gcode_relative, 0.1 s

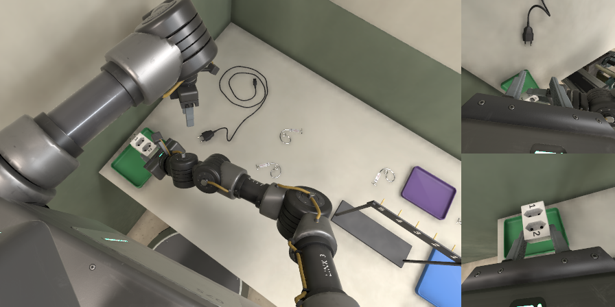R 352 264 885, 15 74 -66, 98 -21 0, 45. L 479 195 959, -38 -19 -90, -66 -63 41, 49. Base. Camera 183 -50 1770, 29 10 -95, 43 -90 4

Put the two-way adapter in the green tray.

T1 G91 G1 X1.0 Y0.2 Z-14.1 A0.0 B0.0 C0.0 S34.7
